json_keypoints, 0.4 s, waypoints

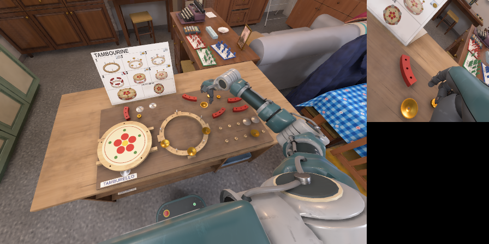R 607 -293 100, 0 0 -100, 98 17 0, 52, tips 15 2 124, 16 95 125, 6 43 74, -10 40 66, -21 39 60. Base. Camera 120 -23 680, 52 -14 -84, -27 -96 0
{"arm": {"points": [606.8, -292.8, 219.6, 571.5, -298.8, 99.5, 642.3, -286.4, 99.6], "thumb": [15.2, 2.1, 124.2], "index": [15.6, 94.6, 125.5], "middle": [6.0, 43.4, 74.4], "ring": [-9.7, 40.2, 65.9], "little": [-21.2, 39.3, 59.6]}, "base": [0.0, 0.0, 0.000]}

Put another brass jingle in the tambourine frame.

{"arm": {"points": [610.0, -292.7, 197.4, 584.9, -297.0, 77.4, 635.3, -288.2, 77.5], "thumb": [16.4, 15.7, 114.4], "index": [15.6, 82.2, 118.4], "middle": [6.0, 43.4, 73.4], "ring": [-9.7, 40.4, 65.9], "little": [-21.0, 39.3, 59.7]}, "base": [-0.1, 0.1, 0.000]}
